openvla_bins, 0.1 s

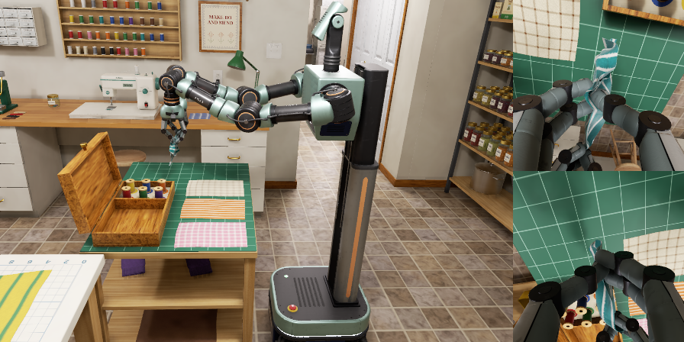R -335 -167 1685, -4 96 28, 100 6 -6, 0, tips 0 2 143, 12 5 145, -12 13 146. L -327 -126 1592, -6 87 48, -98 3 -18, 0, tips 0 2 144, 12 -13 145, -12 -10 146. Base. Camera 1582, 3 -92 -40

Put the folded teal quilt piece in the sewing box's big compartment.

128 128 128 128 128 128 0 128 128 128 128 128 128 128 128 128 128 128 128 128 128 128 0 128 128 128 128 128 128 128 128 128 131 151 128
